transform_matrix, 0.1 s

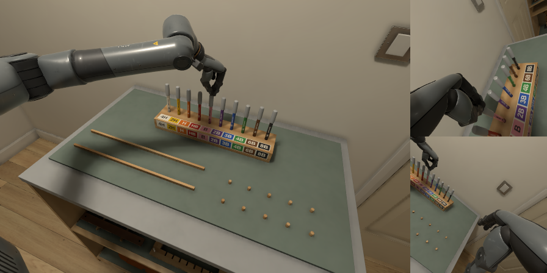R 565 -279 333, 0 1 -100, 92 38 0, 96, tips 17 -13 122, 29 106 123, 6 107 125, -18 107 121. L 691 244 190, 5 3 -100, -96 26 -4, 0, tips 15 -46 119, 24 -51 124, 6 -51 124, -13 -41 61. Base. Camera 209 -131 562, 56 46 -69, 66 -75 4
right matrix: -0.382 0.924 0.001 0.565 0.924 0.382 0.006 -0.279 0.005 0.003 -1.000 0.333; gripper: 0.096; thumb: 0.017 -0.013 0.122; index: 0.029 0.106 0.123; middle: 0.006 0.107 0.125; ring: -0.018 0.107 0.121
left matrix: -0.259 -0.964 0.050 0.691 -0.965 0.261 0.032 0.244 -0.044 -0.040 -0.998 0.190; gripper: 0.000; thumb: 0.015 -0.046 0.119; index: 0.024 -0.051 0.124; middle: 0.006 -0.051 0.124; ring: -0.013 -0.041 0.061
base: 0.000 0.000 0.000

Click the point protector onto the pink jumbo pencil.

right matrix: -0.382 0.924 0.001 0.565 0.924 0.382 0.006 -0.279 0.005 0.003 -1.000 0.332
left matrix: -0.260 -0.964 0.049 0.691 -0.965 0.261 0.032 0.246 -0.043 -0.039 -0.998 0.176; thumb: 0.019 -0.067 0.108; index: 0.023 -0.037 0.118; middle: 0.006 -0.039 0.117; ring: -0.013 -0.042 0.058
